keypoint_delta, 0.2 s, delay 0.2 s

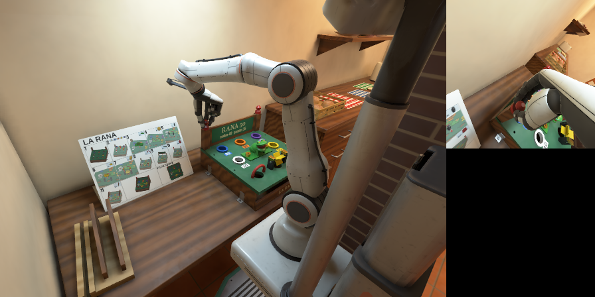R -63 453 973, 1 100 1, 55 -1 84, 17, tips 18 47 176, 33 82 177, 10 88 178, -14 60 80, -31 59 72. Base. Camera 705, 3 52 85, 100 -5 0

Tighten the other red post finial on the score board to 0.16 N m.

R501497501501500518496501478t509540484i497484494m498476489r500500500l501500500 B500500500
